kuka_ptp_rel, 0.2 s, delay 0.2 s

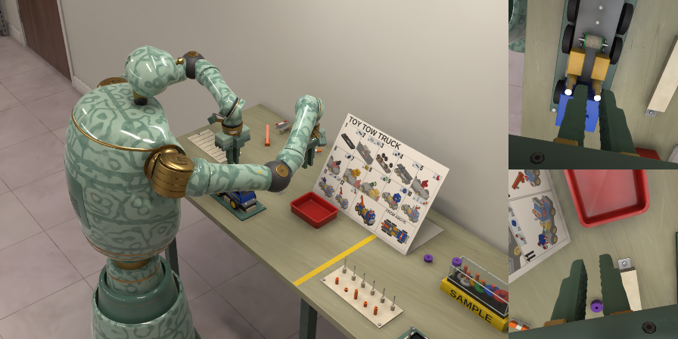R joints 79 9 -53 64 108 -140 -4, 602 -96 152, 0 -1 -100, -98 -18 0, 14. L joints 101 20 -94 114 122 -105 48, 391 32 151, 0 1 -100, 98 18 0, 14. Torso joints 278. Base. Camera -390 -1591 1410, 38 72 -58, 88 -47 0

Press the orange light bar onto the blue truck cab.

R: PTP_REL {A1 0.02, A2 -0.16, A3 0.05, A4 -0.32, A5 -0.20, A6 0.09, A7 -0.22}
L: PTP_REL {A1 -0.07, A2 0.06, A3 0.02, A4 -0.09, A5 -0.02, A6 -0.01, A7 -0.15}
SET_base({forward 3.1, left 7.5, turn_left -2.10})
